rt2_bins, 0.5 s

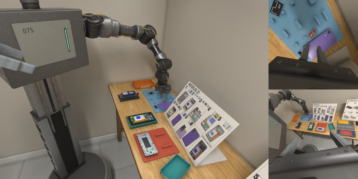R 368 -168 590, 10 81 -57, 99 -14 -3, 110. L 367 642 82, 4 26 -96, 99 14 8, 26. Base. Camera 805 -266 719, -54 67 -51, 77 64 2

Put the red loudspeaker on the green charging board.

0 128 128 128 128 128 128 0 122 156 126 153 140 62 195 128 128 128
